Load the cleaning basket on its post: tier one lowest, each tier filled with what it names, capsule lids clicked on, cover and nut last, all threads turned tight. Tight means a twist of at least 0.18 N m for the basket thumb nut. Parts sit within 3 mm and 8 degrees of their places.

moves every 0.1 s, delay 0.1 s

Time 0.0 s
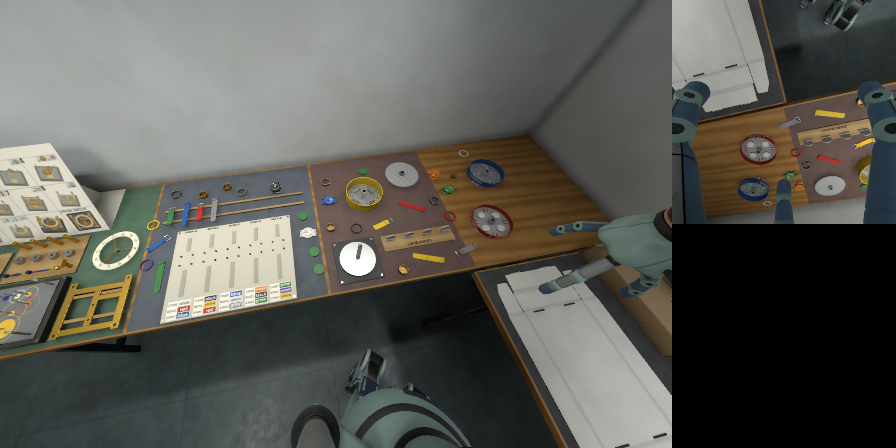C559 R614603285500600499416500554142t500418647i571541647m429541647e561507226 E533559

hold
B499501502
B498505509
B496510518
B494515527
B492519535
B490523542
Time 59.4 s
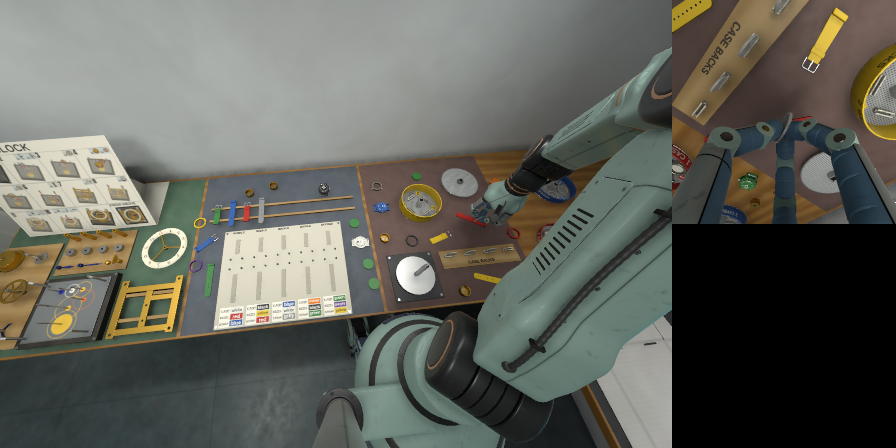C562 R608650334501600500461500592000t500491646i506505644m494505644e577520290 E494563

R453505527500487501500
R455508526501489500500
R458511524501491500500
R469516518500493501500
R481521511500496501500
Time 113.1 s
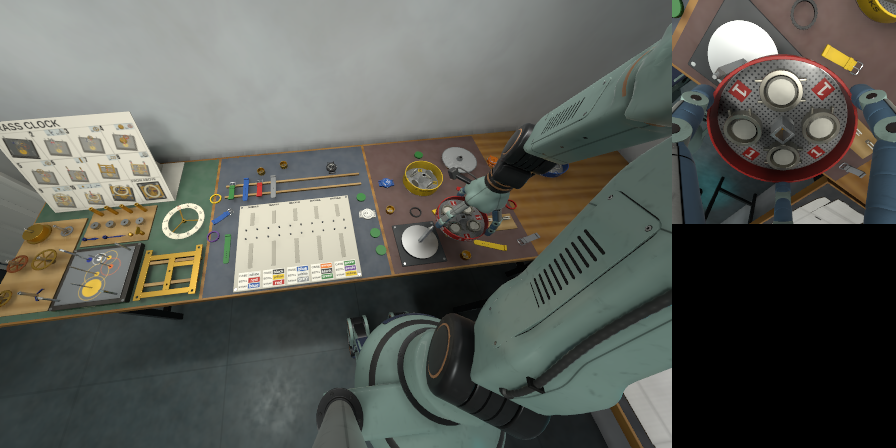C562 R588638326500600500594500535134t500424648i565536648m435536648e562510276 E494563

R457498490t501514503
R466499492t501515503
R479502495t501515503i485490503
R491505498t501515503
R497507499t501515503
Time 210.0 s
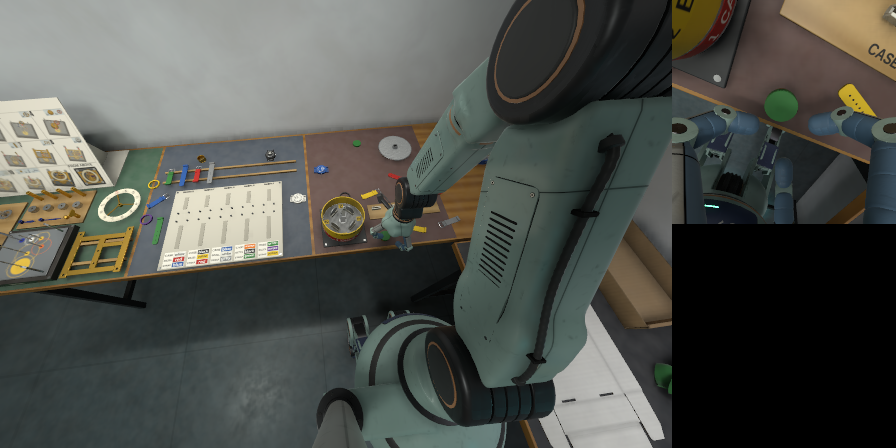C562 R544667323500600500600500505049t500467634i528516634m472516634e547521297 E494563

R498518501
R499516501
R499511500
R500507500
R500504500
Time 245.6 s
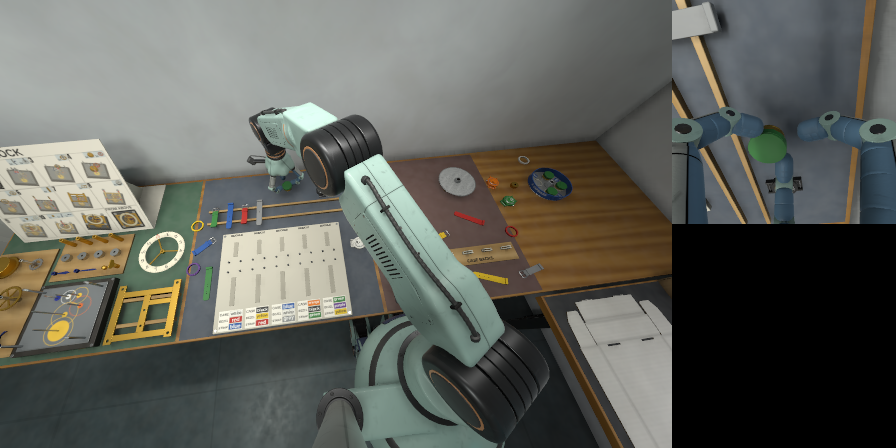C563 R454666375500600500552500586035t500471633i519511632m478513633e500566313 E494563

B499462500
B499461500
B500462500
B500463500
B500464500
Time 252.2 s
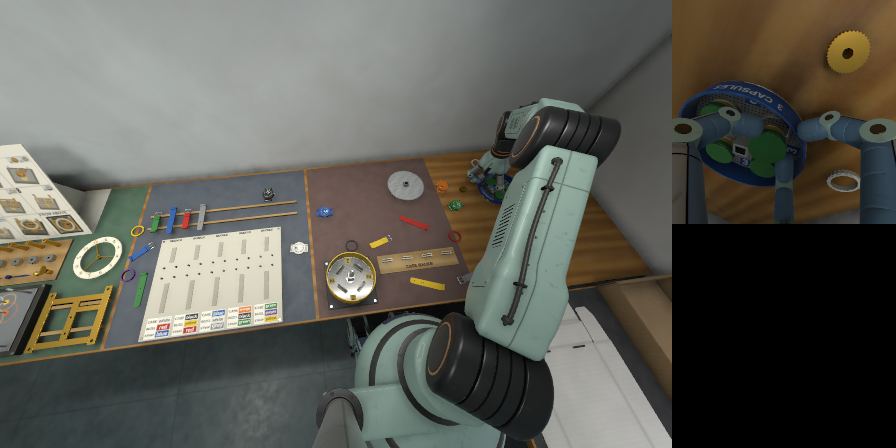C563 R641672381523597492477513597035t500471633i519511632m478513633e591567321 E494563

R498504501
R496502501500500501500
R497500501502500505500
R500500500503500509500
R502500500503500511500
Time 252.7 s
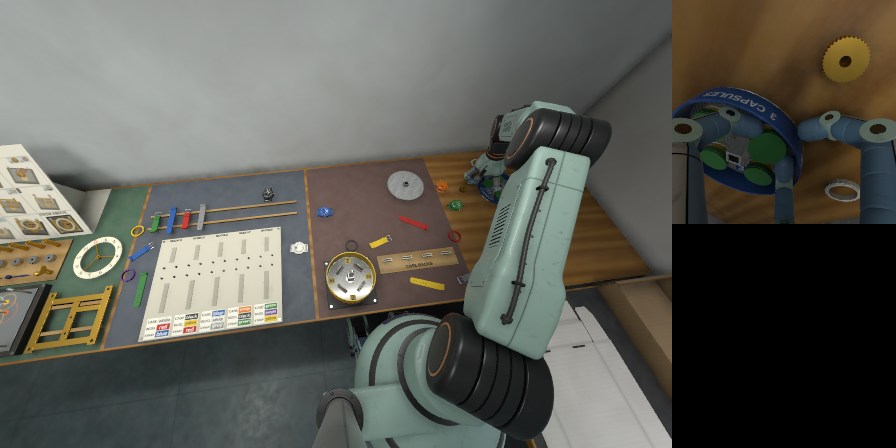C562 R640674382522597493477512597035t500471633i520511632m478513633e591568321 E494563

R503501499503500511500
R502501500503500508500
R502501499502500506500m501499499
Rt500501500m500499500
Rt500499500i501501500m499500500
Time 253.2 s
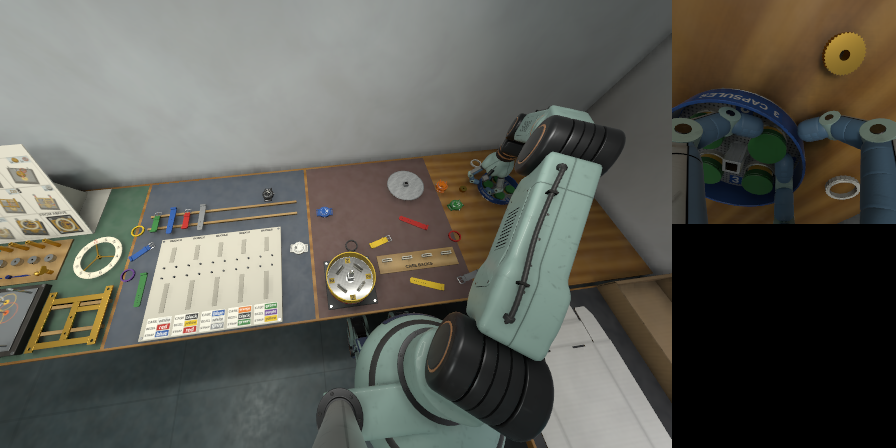C562 R640675382505600497476504597035t500471633i520511632m478513633e596570319 E494563

Rt500496500i503502500m497501500
Rt500494501i505503500m495503500
Ri507504501m495503500
Rt500500499
Rt500502499
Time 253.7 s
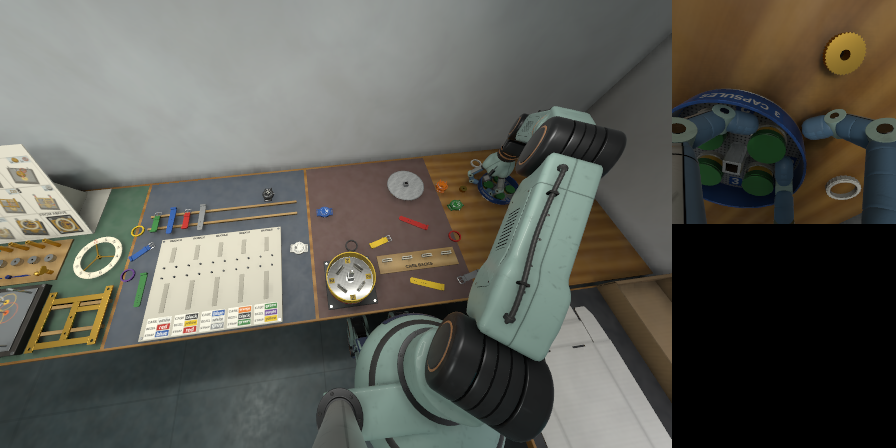C562 R640675382505600498476504597046t500466634i524514632m474515633e596571319 E494563

hold
hold
R500489500
R501479500t500499502i505503506m495503506
R504474498500500501500t500495506
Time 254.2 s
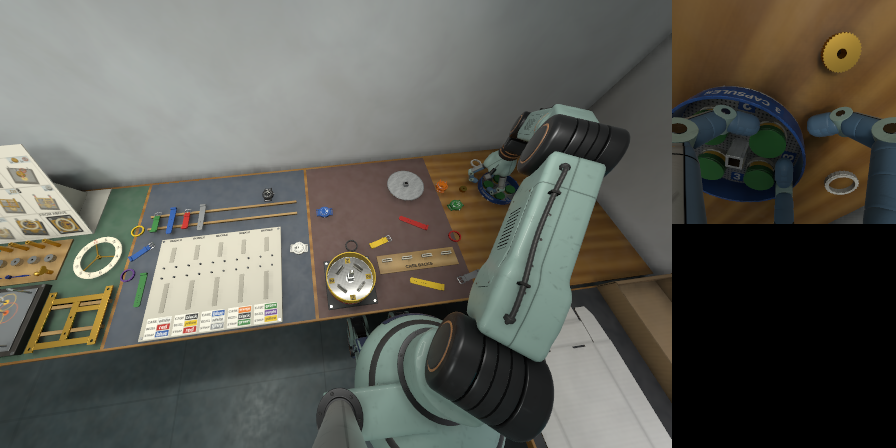C563 R640672382505600498476503597049t500467633i527516633m472516634e596569319 E494563

R509476496501500502500
R518484494501500502500
R525493492501499502500
R526501491501500502500i500500501
R522505493501500502500
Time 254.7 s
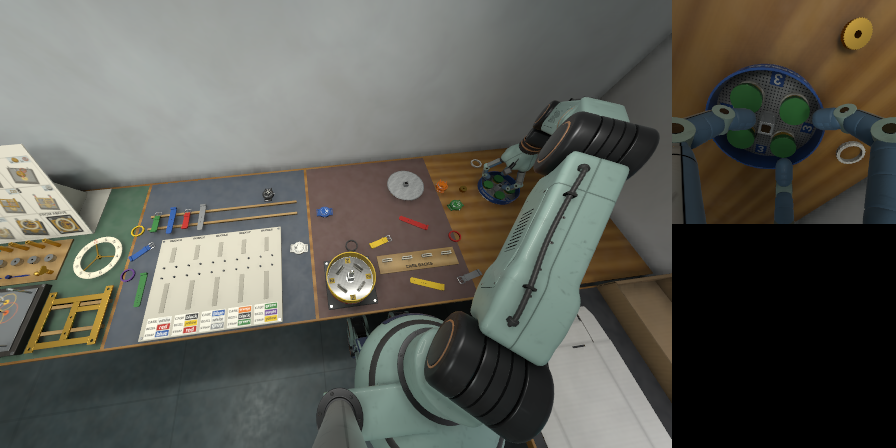C562 R649663379501600499476501597059t500463639i532519639m467519639e600566315 E494563

R512505496
hold
hold
hold
Rt500498502i502501501m499501501
Rt500487507i511506506m490506506
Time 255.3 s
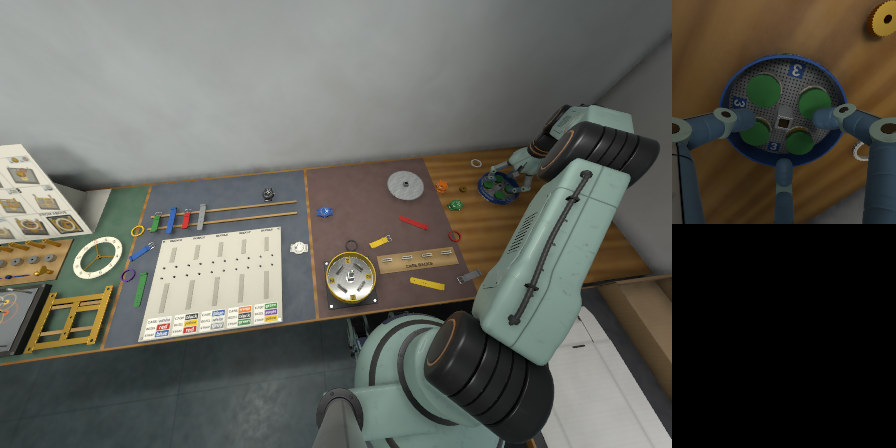C562 R653665377500600500476500597060t500462639i532519640m467519639e604569314 E494563

Rt500472509i524514509m476513509
Rt500464505i530517506m471516506
Rt500471501i527516501m473515501
Rt500484498
Ri507504498
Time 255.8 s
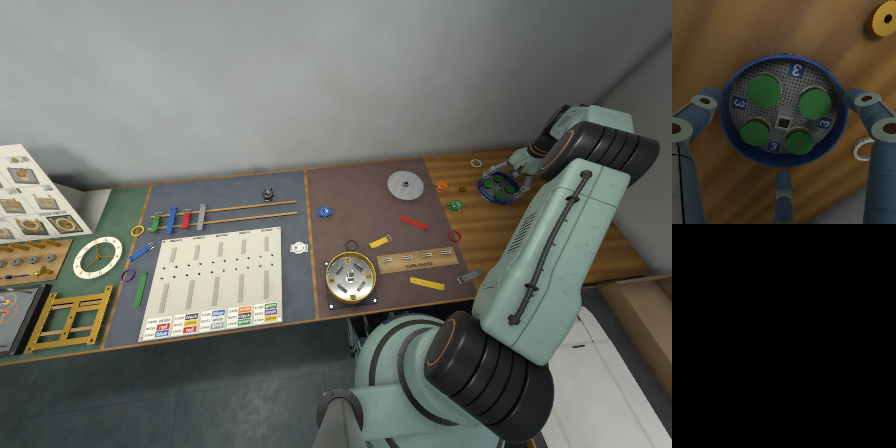C562 R653665377500600500476500597133t500424648i564537648m436536648e604569314 E494563

hold
Rt500499500
hold
R500505500
R501513500
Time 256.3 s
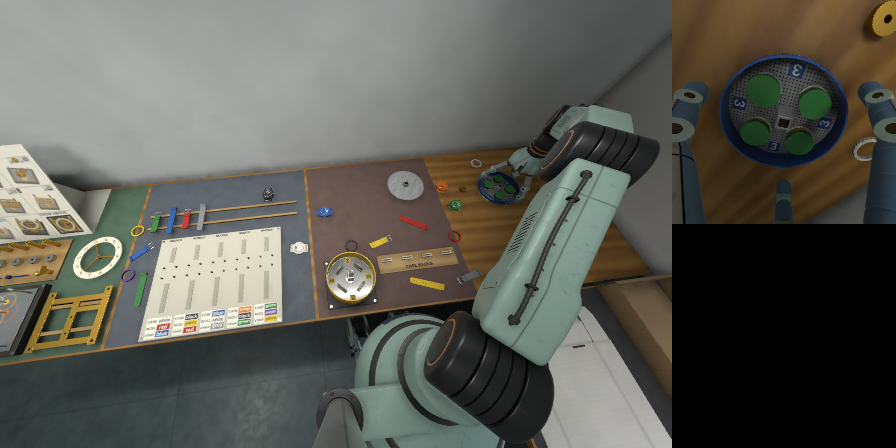C562 R653665377500600500476500597142t500418647i571541647m429541647e604569314 E494563

R501516501
R501513501
R500508500
hold
hold
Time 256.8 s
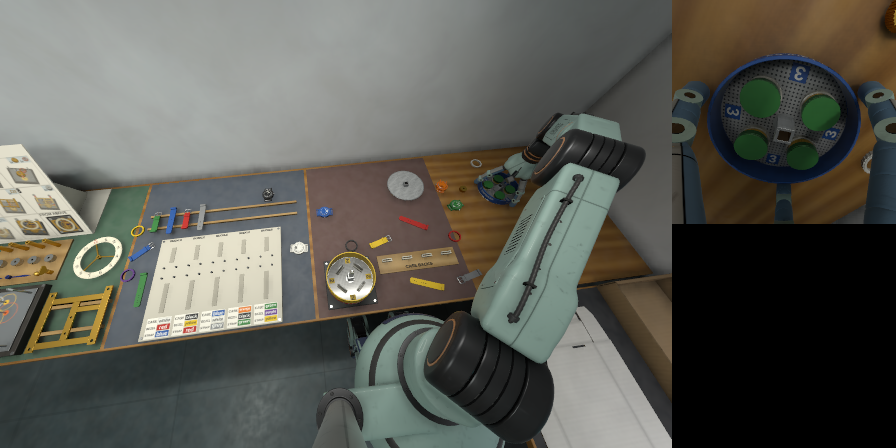C562 R654671378500600500476500597142t500418647i571541647m429541647e604574315 E494563

R500500500t500505500i495497500m505498500
hold
Rt500504500i496498500m504498500
Rt500503500i497499500
Rt500501501i497498501m502498501
Rt500506502i490494503m510494503
Rt500512503i483490504m518490504
Rt500514503i480489504m520489504
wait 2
R500493500
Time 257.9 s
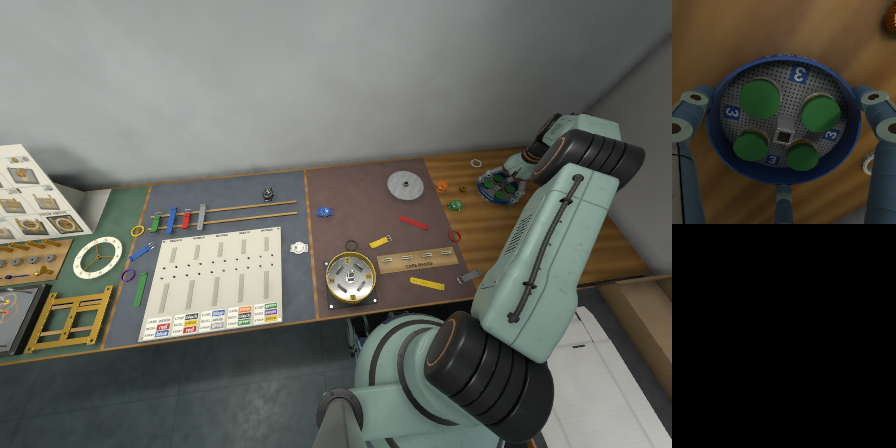C562 R653671378500600500476500597134t500425648i564537647m435537647e604574315 E494563

R500485500
R500478500
R500476500
R500484500
R500494500
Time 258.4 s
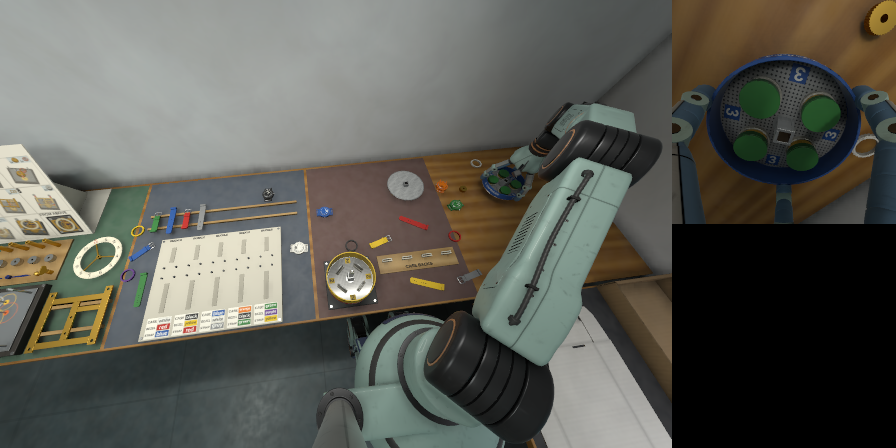C562 R654662378500600500476500597134t500425648i564537647m435537647e604569314 E494563

hold
R500499500
B499500500
B490502500
B476504501
B463506502
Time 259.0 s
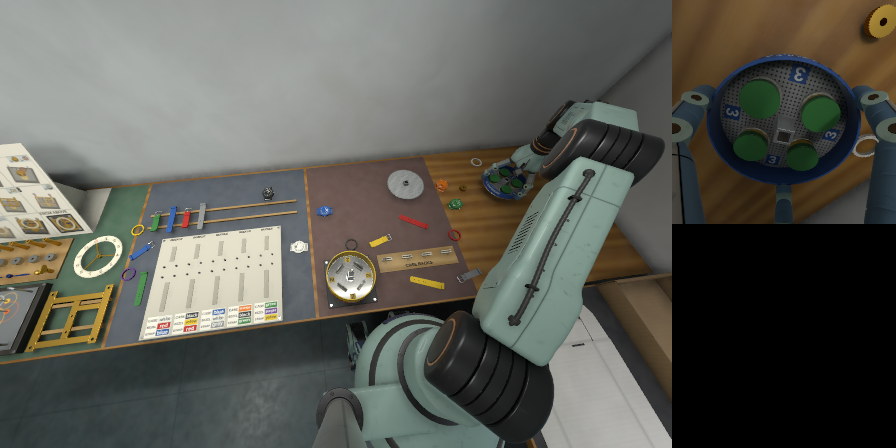C563 R653663377500600499476501597134t500425648i564537647m435537647e603568313 E494563

R500496496501500500500 B458506502
B463505501
B478503500
R500502503i482488504
hold
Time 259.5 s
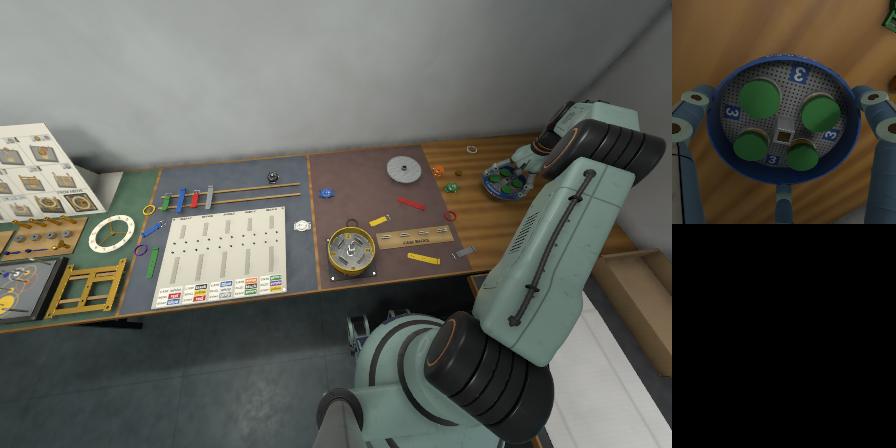C562 R653661378500600501476499597134t500425648i564537647m435537647e603568315 E494563

hold
hold
hold
hold
hold
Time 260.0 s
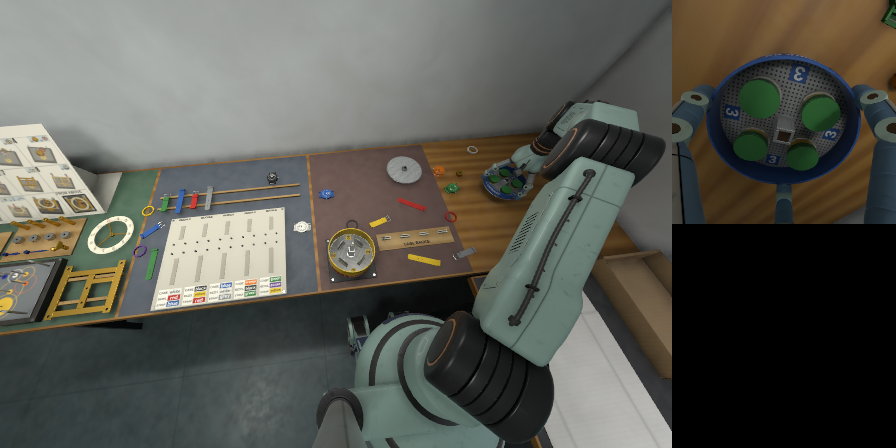C562 R653662378500600500476500597134t500424648i565536648m435537647e603568314 E494563

R495496498500499500500
R488491495500498500500
R477486491500495500500i481489503
R467483486500492500500
R458481483500490500500
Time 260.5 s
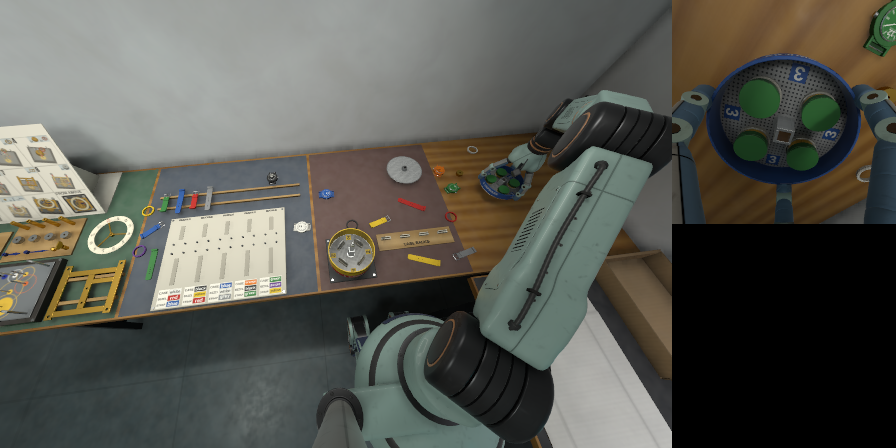C563 R646658374500600500470500596134t500424648i565536648m435537647e600560312 E494563

R453482481499488500500
R451484480499487500500
R451486480499486500500
R451486480499485501500
R451486480499485501500
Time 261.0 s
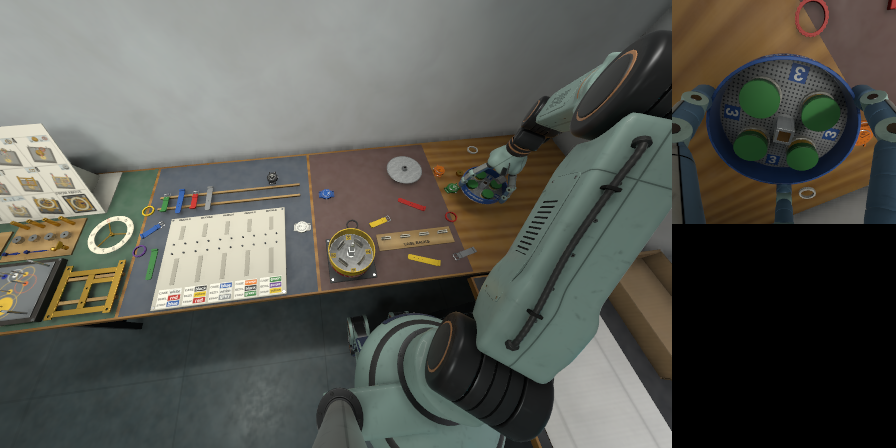C562 R621650364501600500448500586134t500424648i565536648m435537647e585537306 E494563

R451487480500484501500
R450487480500484501500
R450487479499484500500
R450488480499483500500
R450490480499483501500
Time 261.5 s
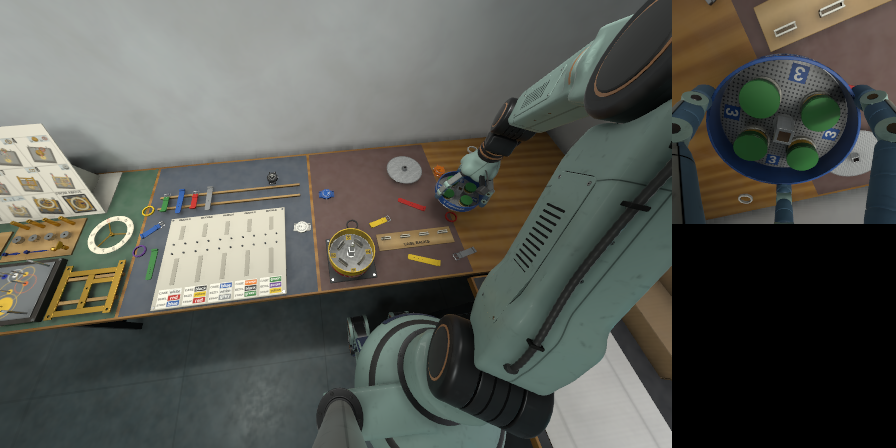C562 R594643352501600500425500566134t500424648i565536648m435537647e570522295 E494563

R450491480499484501500
R450491480500484501500
R449491479500484500500
R449492479499485500500i481490503m518489504
R450492480499486501500
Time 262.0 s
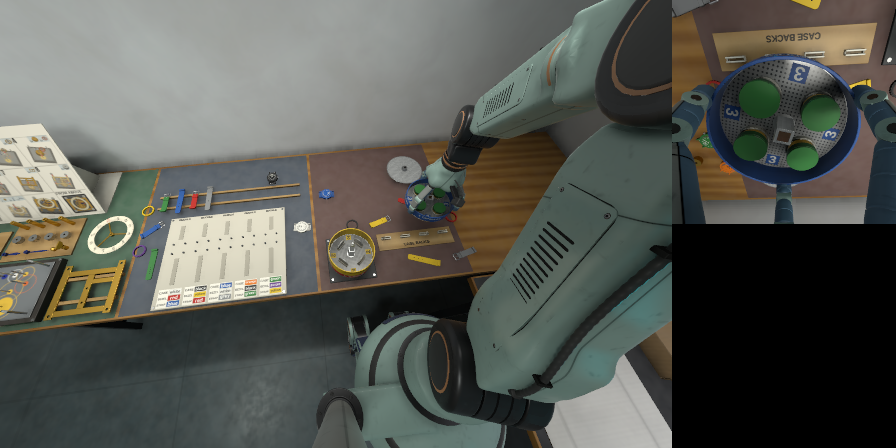C562 R567638341501600501409501541134t500424648i564537648m435537647e557513284 E494563

R450493480499487501500
R449494480500488501500
R450496480500489501500
R452498481499490501500
R461502485499494501500
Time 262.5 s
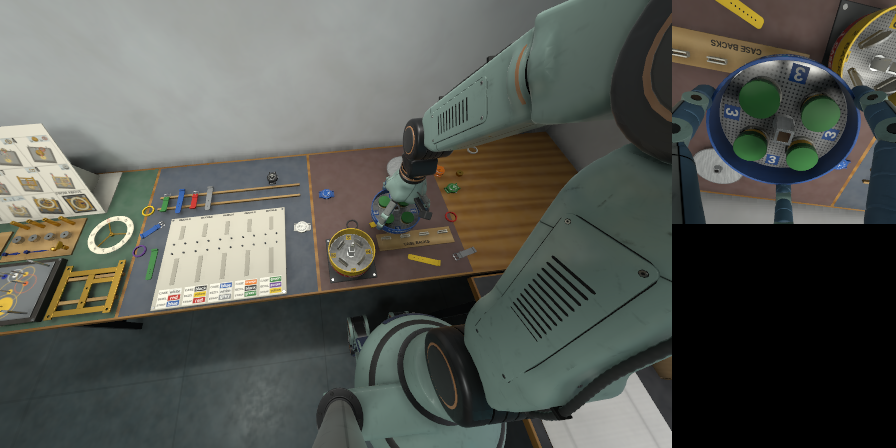C562 R540636330501600501402501518134t500424648i564537648m435537648e549508273 E494563

R472504489500497501500
R485502495
R495500498
hold
Ri483489503
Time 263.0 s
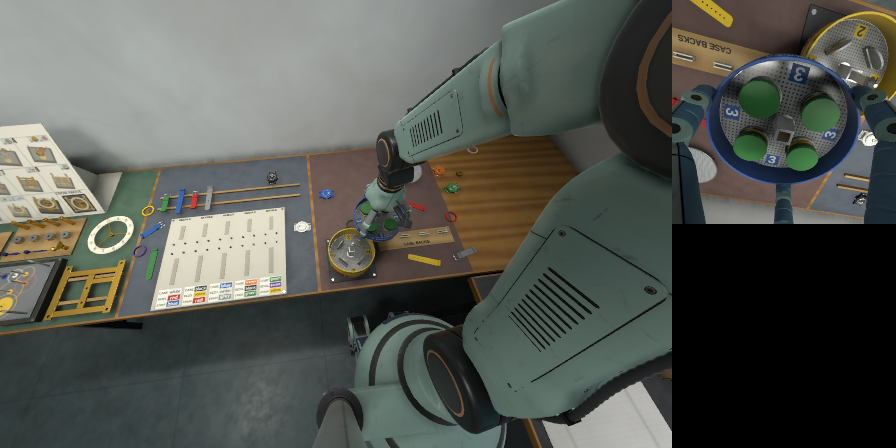C562 R530637325500600500401500514134t500424648i564537648m435537648e546508272 E494563

hold
hold
R500499501
hold
R501500501
hold
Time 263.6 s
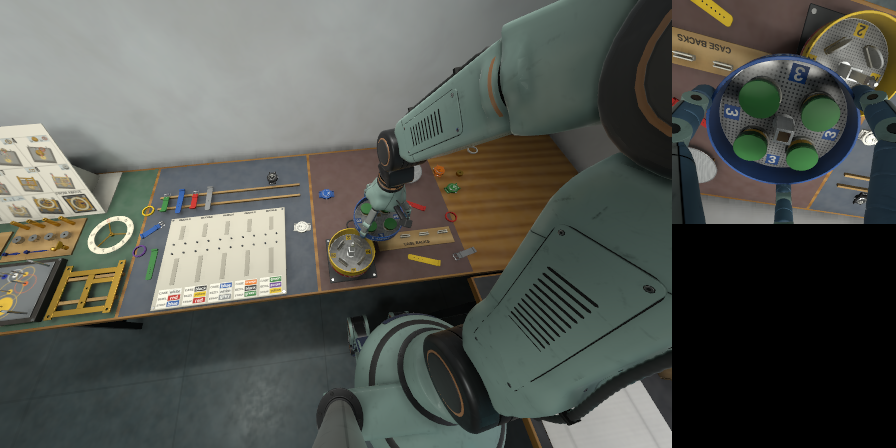C562 R530637326500600500401500514134t500424648i564537648m435537648e546508272 E494563

R500499500
hold
R495499495
R488499488
R478499479501500501500
R469499470
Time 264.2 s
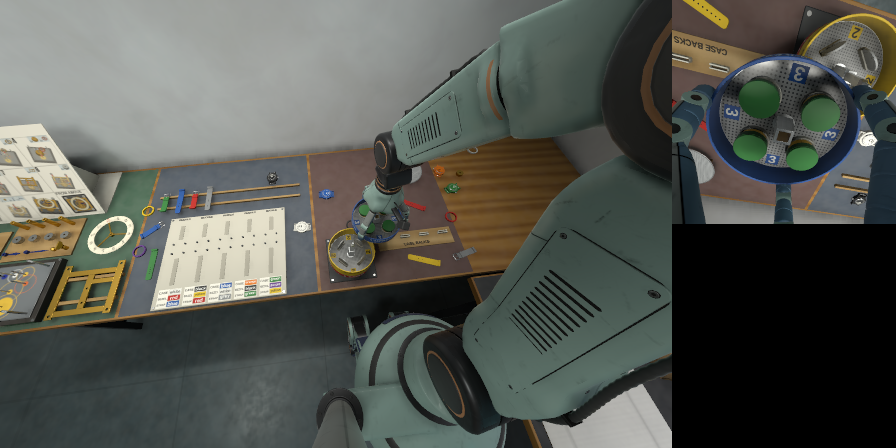C563 R528637323500600500401500514134t500424648i564537648m435537648e545507271 E494563

R467499467
R471500472
R479502480
R489504489
R495505496
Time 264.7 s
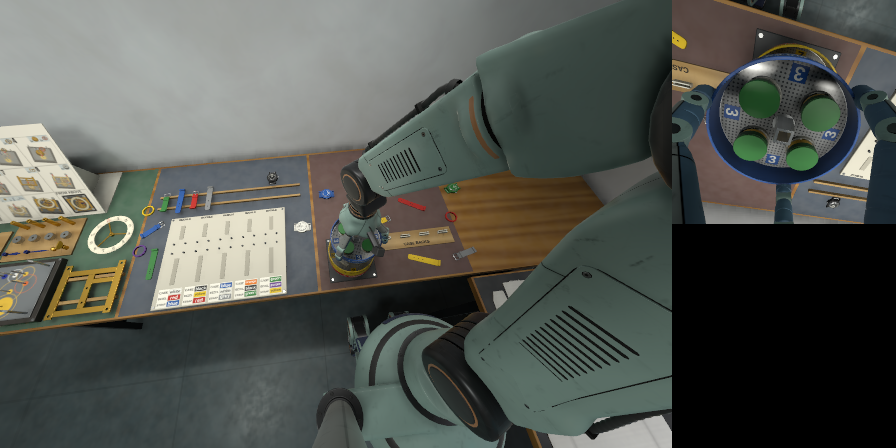C562 R513637309500600502401500514134t500424648i564537648m435537648e543506265 E494563

R498506499
R500505500
R501503500499500500500
hold
hold
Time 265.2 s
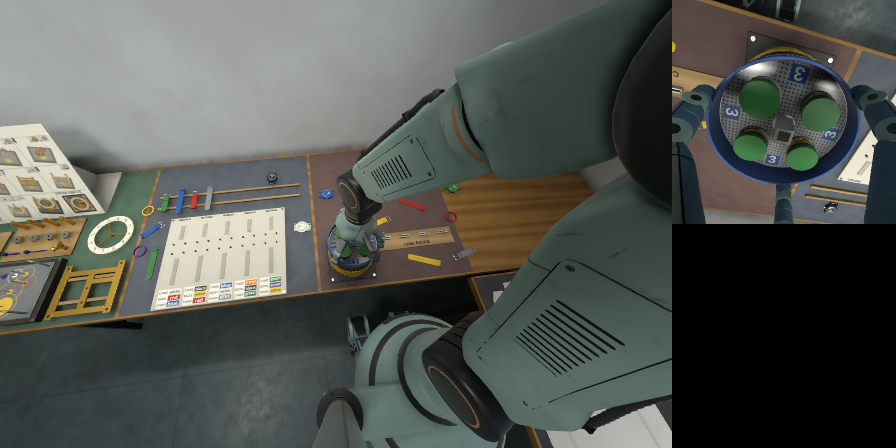C562 R512640308499600501401499514134t500424648i564537648m435537648e542506267 E494563

hold
R500503500
R500507500
R500509500
R500510500
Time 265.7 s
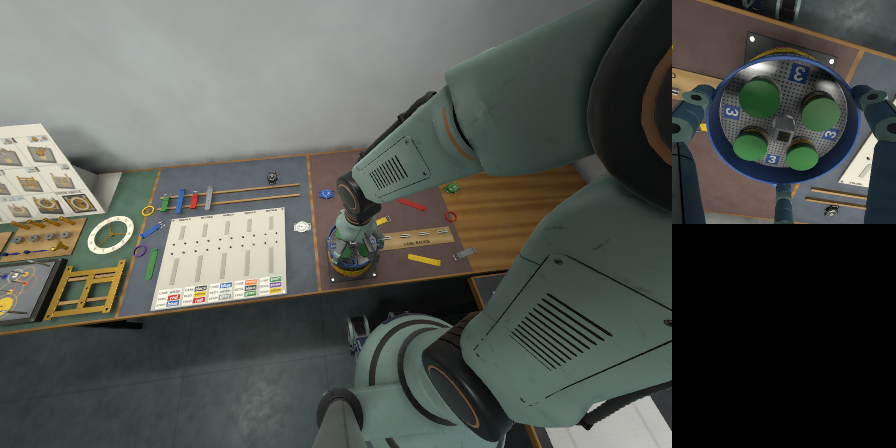C562 R512642308500600500401499514134t500424648i565536647m435537648e541507269 E494563

R500513500
R500515500
R500514500
R500512500t500510502i486492503m514492503
R500507500t500503501i495497501m505498501
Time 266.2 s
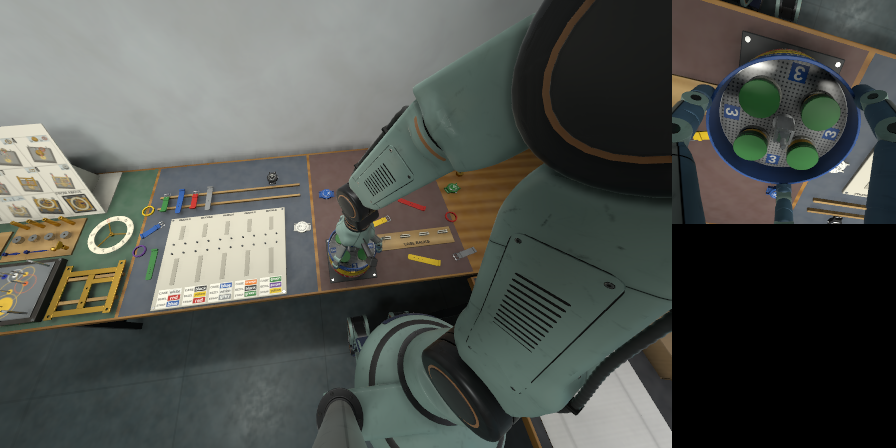C563 R512650308500600500401499514134t500424648i565536647m435537648e537510275 E494563

Rt500499500i501501500m499501500
Rt500497500i503502500m497502500
Rt500496500i503502500
hold
Ri502501500m499501500
Rt500499500i501502500m498501500
Ri501502500
hold
Rm499501500
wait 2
R499488500
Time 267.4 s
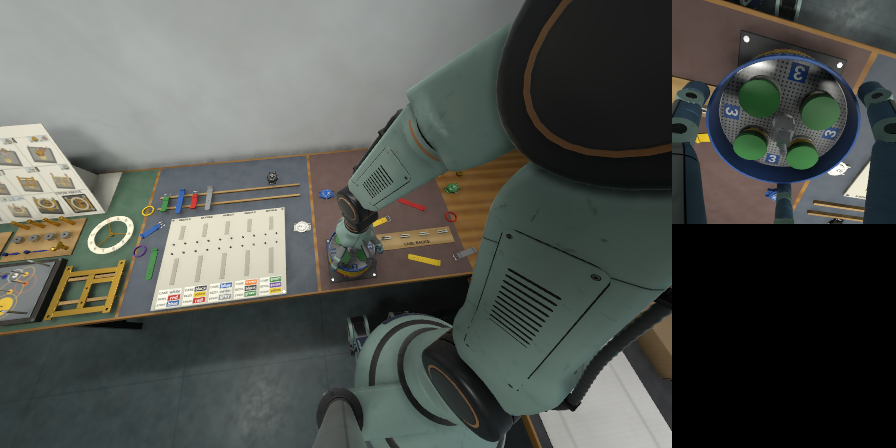C562 R512651308499600501401499514142t500418647i571541647m429541647e536511276 E494563

R500476500
R502471502
R505473507
R511482518499500499500m500500499
R518492529
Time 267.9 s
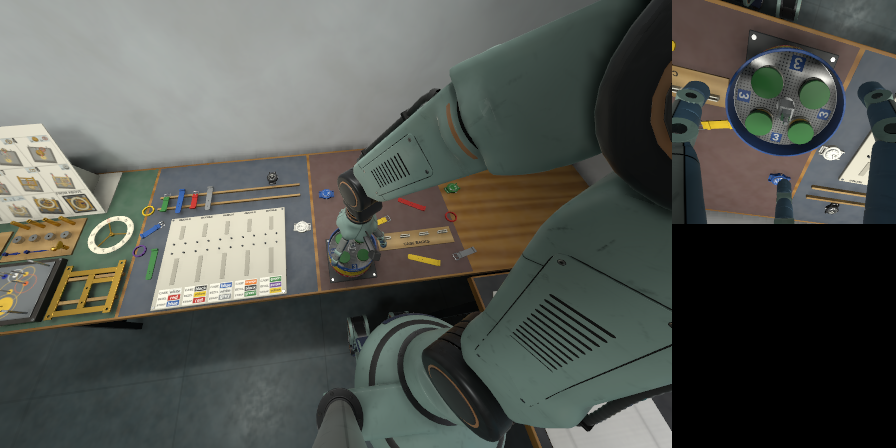C562 R513640309499600501401499514142t500418647i571541647m429541647e542506268 E494563

R524498538
R527501543
R529505546
R529509546
R529512546
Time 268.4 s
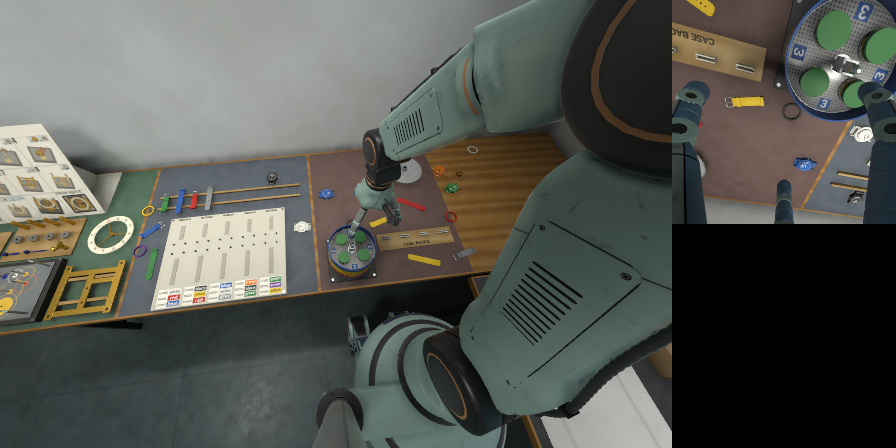C562 R525638329500600499401500514142t500418647i571541647m429541646e543510277 E494563

R528514545
R528515544
R528515545
R528514545
R527514544
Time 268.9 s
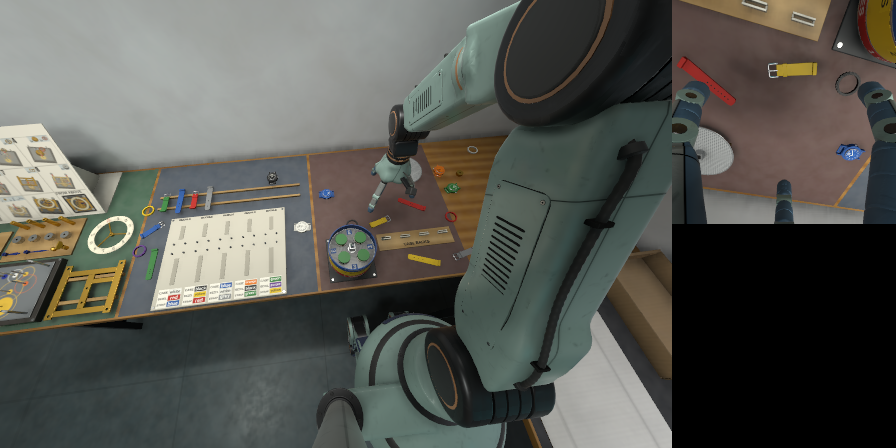C562 R540645354499600499401500514142t500418647i571541647m429541646e547520295 E494563

R527515545
R528516545
R527518544
R526519543
R525521542
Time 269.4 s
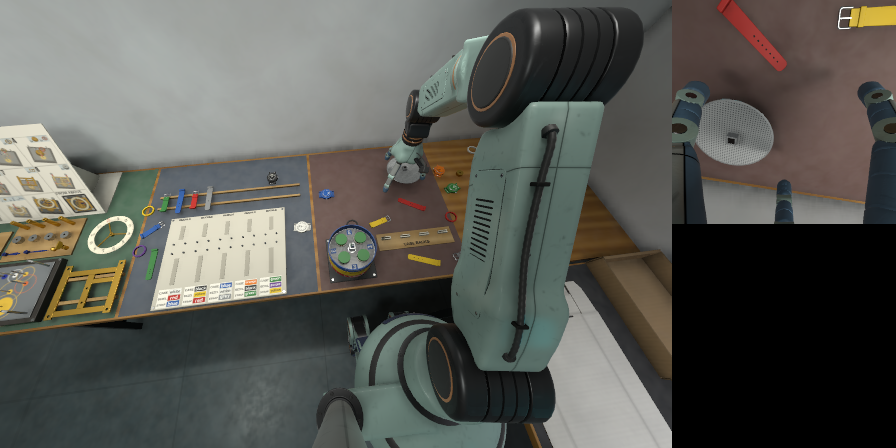C562 R555654378500600499401500514142t500418647i571541647m429541646e553536312 E494563

R525522539
R519520531
R513516521
R506509511
hold
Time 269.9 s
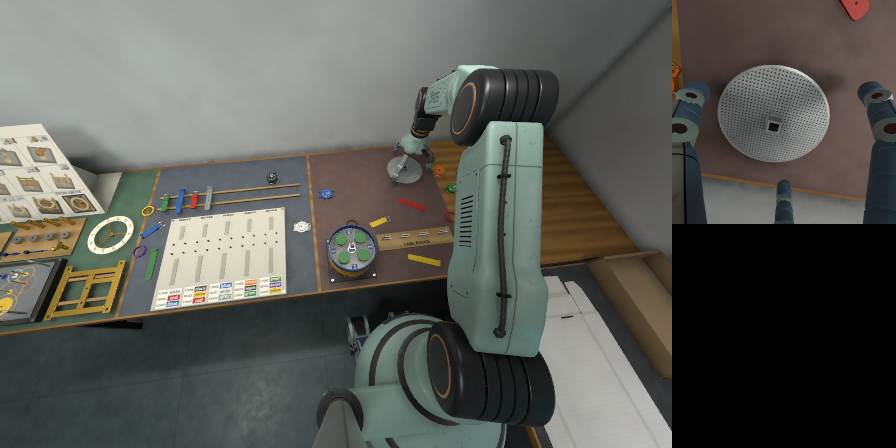C563 R566664396500600499401500514142t500418647i571541647m429541646e559555324 E494563

hold
hold
R501505504
R502511507
R502516505
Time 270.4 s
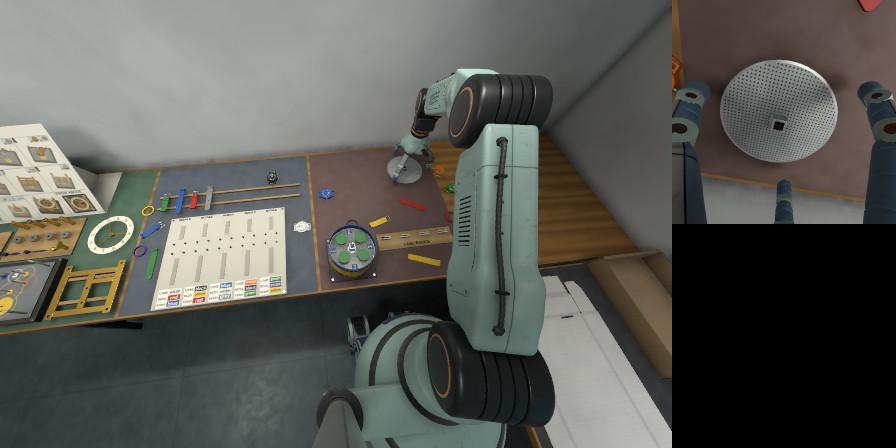C562 R567665398500600500401500514142t500418647i571541647m429541646e559557325 E494563

R501517502
R500514501501500500500
R500509500
R500504500
hold
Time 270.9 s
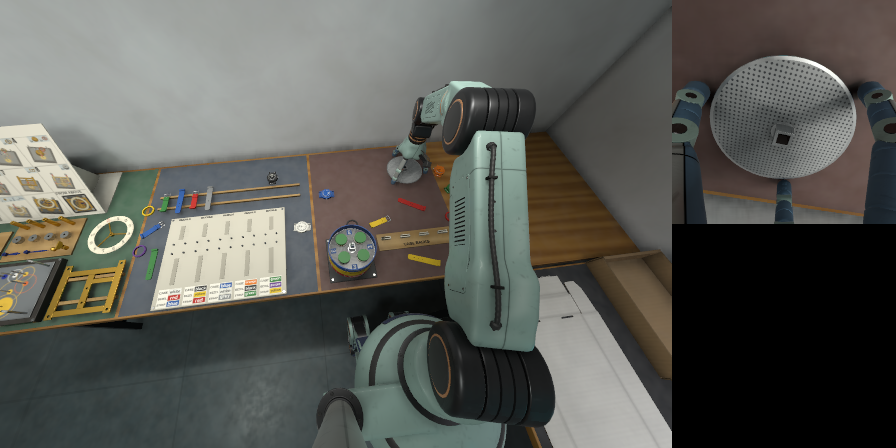C562 R567673399500600500401500514142t500418647i571541647m429541646e560562327 E494563

hold
R500500500t500505500i496498500m505497501
hold
Ri497498500m504497500
Rt500503499i497498499m503498499
Rt500501501i498498501m502499501
Rt500504502i493496503m507496503
